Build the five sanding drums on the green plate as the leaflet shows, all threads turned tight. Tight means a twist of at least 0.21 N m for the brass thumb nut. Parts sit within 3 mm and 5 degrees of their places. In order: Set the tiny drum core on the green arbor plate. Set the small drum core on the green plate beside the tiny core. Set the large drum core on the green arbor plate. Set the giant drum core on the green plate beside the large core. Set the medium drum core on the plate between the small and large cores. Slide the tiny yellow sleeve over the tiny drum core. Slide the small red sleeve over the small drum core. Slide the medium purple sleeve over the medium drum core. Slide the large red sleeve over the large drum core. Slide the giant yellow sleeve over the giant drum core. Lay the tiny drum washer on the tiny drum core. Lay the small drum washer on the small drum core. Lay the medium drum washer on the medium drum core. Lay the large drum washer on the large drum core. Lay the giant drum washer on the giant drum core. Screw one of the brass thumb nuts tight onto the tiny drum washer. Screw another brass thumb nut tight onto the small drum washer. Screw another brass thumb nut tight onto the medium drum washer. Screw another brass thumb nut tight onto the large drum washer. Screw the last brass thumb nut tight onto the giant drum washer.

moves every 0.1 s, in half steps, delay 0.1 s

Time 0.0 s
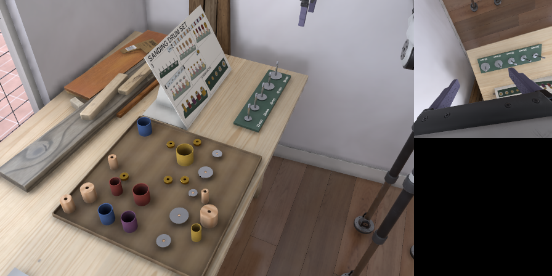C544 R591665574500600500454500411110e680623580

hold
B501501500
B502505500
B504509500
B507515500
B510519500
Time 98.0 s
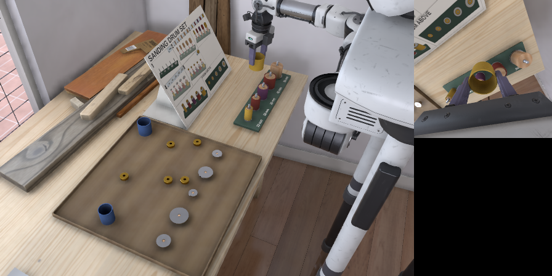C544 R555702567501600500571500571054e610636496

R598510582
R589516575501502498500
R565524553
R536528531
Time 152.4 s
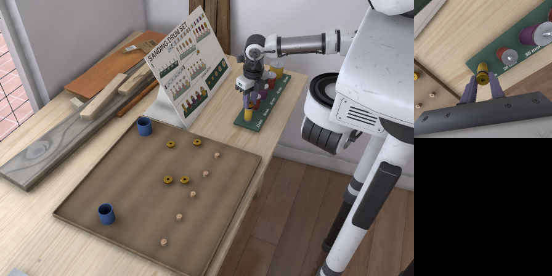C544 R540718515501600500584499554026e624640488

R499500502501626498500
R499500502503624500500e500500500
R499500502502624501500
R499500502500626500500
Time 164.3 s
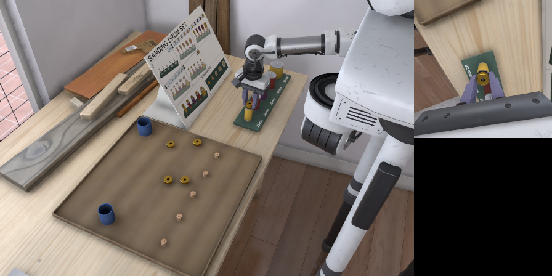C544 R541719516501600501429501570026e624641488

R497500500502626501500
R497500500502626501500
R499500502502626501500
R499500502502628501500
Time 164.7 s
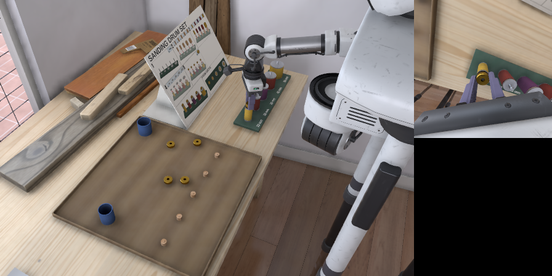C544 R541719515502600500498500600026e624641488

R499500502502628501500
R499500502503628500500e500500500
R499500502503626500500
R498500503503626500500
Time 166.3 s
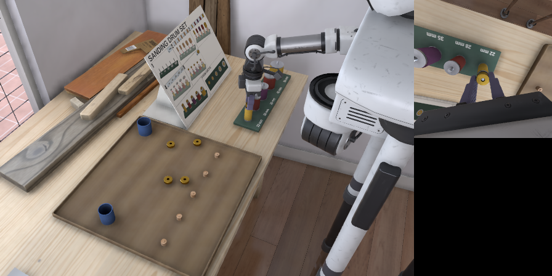C544 R540719516501600500504500400035e623639488

hold
R500500500500492500500
R498500499500450500500
R498500499500404500500
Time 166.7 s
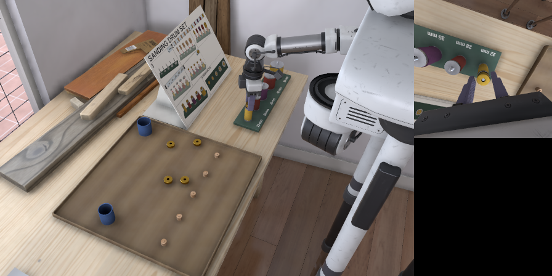C544 R540719516501600500516500401035e623639488

R500500500500378500500
R500500500500372500500
R500500500500372500500
R500500500500372500500e499510502
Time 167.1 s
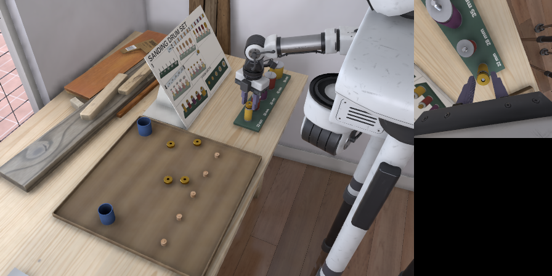C544 R540719516501600500586499449035e623639488

R500500500501372498500
R502500501500370500500
R500500500500370500500
R500500500500372500500
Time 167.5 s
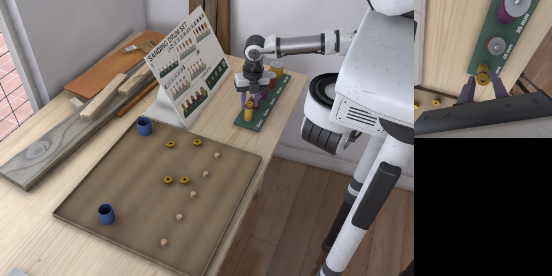C544 R540719516501600500597499525035e623640489

R500500500500372500500
R500500500500372500500
R500500500500372500500e500508500
R500500500500380500482
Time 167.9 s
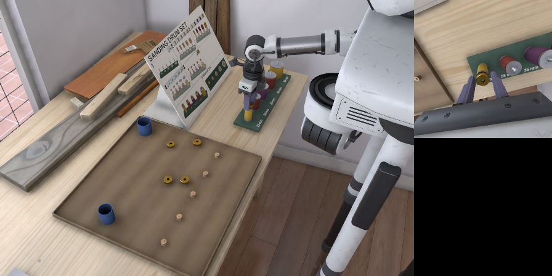C544 R540719516501600501541499591035e624640488

R500500500500422500500
R500500500500468500500
hold
hold
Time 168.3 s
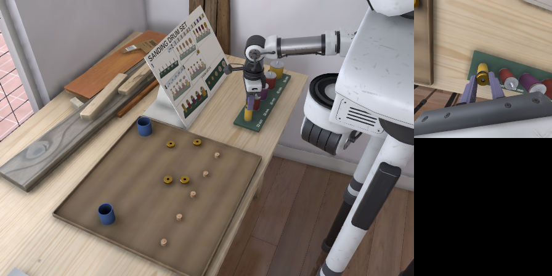C544 R540719515501600501496499600026e624641488

hold
R499500502500508500500
R499500502500550500500
R499500502500596500500
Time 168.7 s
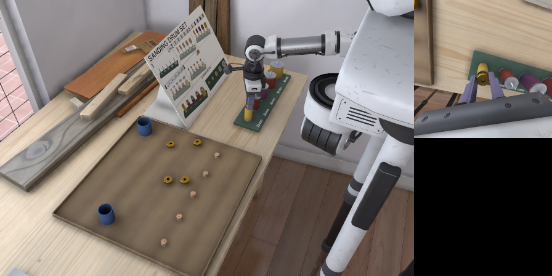C544 R540719516501600501508499600026e624641488

R500500500500622500500e496500502
R500500500500628500500
R500500500500628500500
R500500500500628500500
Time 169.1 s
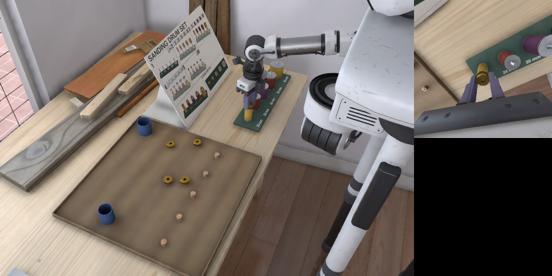C544 R540719516501600500581499558026e624641488

R500500500500628500500e500500500
R500500500500628500500
R500500500500628500500
R500500500502620501500
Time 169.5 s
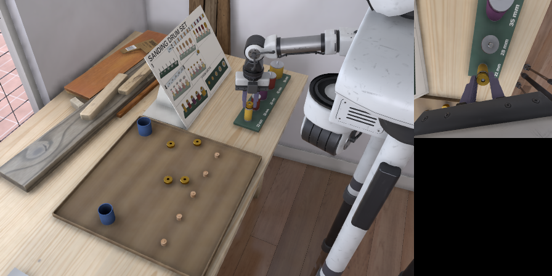C544 R540719516501600500597499475027e623640488

R500500500500582500500
R499500502500536500500
hold
hold
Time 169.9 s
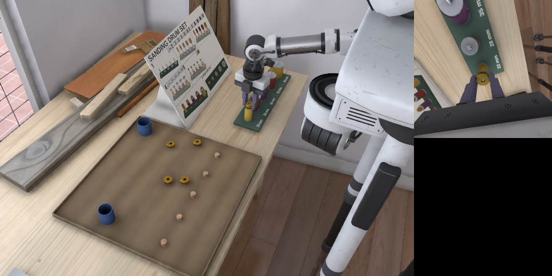C544 R540719516501600500582499442026e623639488

R499500502500522500500
R499500502500540500500e499506502
R498500499500536500500
hold
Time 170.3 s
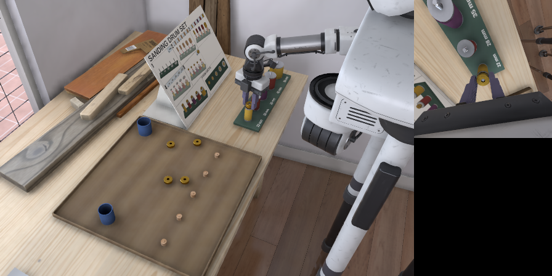C544 R540719516501600500572499430027e623639489

hold
R499500502
R499500502502502501513
hold
hold
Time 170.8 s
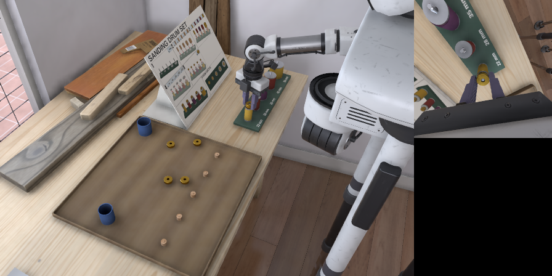C544 R540719516501600500569500428036e623640488

R500500500500502500500
R500496497
R497480495
R487460487500496500500
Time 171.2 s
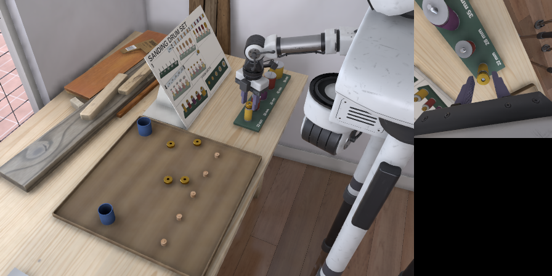C544 R540718515501600500568500427040e623639488

R464452462500478500500
R438456433500458500503
R420470417500440500500
R414482409498430499500
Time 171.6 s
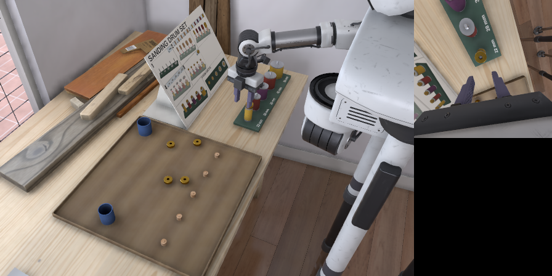C544 R529709504501600501584500446040e617634492

R413494406498420499500
R411500407500412500500e408512542
R414506409499408502500
R415510410499408502500
